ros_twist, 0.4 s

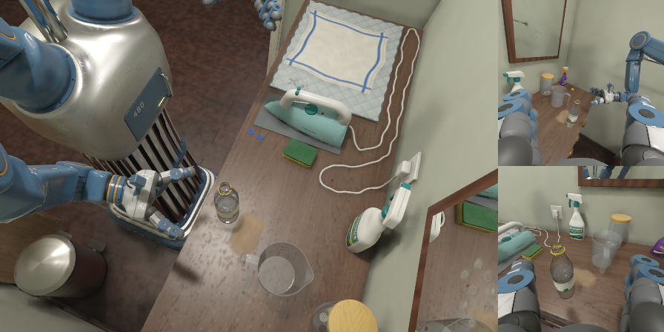R 408 -231 235, 92 27 -29, 27 -96 -5, 115, tips 0 -72 116, 15 70 117, -15 70 117. L 396 145 439, 37 -93 -7, -88 -37 31, 115, tips 0 72 116, 15 -71 117, -15 -71 117. Camera 616 -382 880, -14 40 -90, 93 38 2

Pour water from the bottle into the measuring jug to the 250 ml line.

right_twist: {linear: {x: -0.088, y: 0.057, z: -0.120}, angular: {x: -0.12, y: 0.12, z: -0.01}}
right_gripper: {position: 0.115}
right_thumb: {thumb_x: 0.000, thumb_y: 0.000, thumb_z: 0.000}
right_index: {index_x: 0.000, index_y: 0.000, index_z: 0.000}
right_middle: {middle_x: 0.000, middle_y: 0.000, middle_z: 0.000}
left_twist: {linear: {x: 0.000, y: 0.000, z: 0.000}, angular: {x: 0.00, y: 0.00, z: 0.00}}
left_gripper: {position: 0.115}
left_thumb: {thumb_x: 0.000, thumb_y: 0.000, thumb_z: 0.000}
left_index: {index_x: 0.000, index_y: 0.000, index_z: 0.000}
left_middle: {middle_x: 0.000, middle_y: 0.000, middle_z: 0.000}
